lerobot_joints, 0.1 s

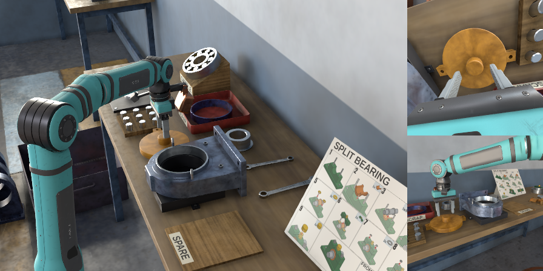R joints -31 3 100 0 77 46, 594 323 73, 0 0 -100, 25 97 0, 66. Camera -222 -1222 1054, 46 73 -50, 83 -56 -5
{"j1.pos": -31.3, "j2.pos": 3.0, "j3.pos": 100.2, "j4.pos": -0.1, "j5.pos": 76.5, "j6.pos": 46.0, "grip.pos": 60}

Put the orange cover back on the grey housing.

{"j1.pos": -31.3, "j2.pos": 3.2, "j3.pos": 100.5, "j4.pos": -0.1, "j5.pos": 76.2, "j6.pos": 46.0, "grip.pos": 60}
